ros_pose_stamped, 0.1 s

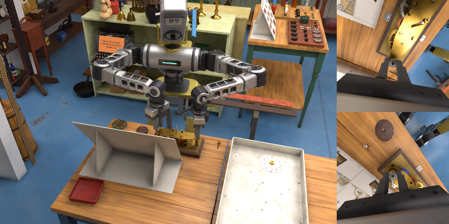R 415 1 102, 0 0 -100, -83 55 0, 22. L 434 191 103, 0 0 -100, -99 -16 0, 22. Base. Camera 1556 278 1049, -79 -16 -59, -19 98 0
right_pose: {position: {x: 0.4152, y: 0.0013, z: 0.1019}, orientation: {x: -0.472, y: 0.882, z: -0.001, w: 0.001}}
right_gripper: {position: 0.0223}
left_pose: {position: {x: 0.4337, y: 0.1907, z: 0.1032}, orientation: {x: -0.761, y: 0.649, z: 0.000, w: 0.002}}
left_gripper: {position: 0.0223}
base: {forward: 0.0000, left: 0.0000, turn_left: 0.000}

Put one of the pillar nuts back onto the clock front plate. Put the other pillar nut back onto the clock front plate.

right_pose: {position: {x: 0.4153, y: 0.0012, z: 0.1016}, orientation: {x: -0.472, y: 0.882, z: -0.001, w: 0.001}}
right_gripper: {position: 0.0000}
left_pose: {position: {x: 0.4339, y: 0.1909, z: 0.1023}, orientation: {x: -0.762, y: 0.647, z: 0.000, w: 0.001}}
left_gripper: {position: 0.0000}
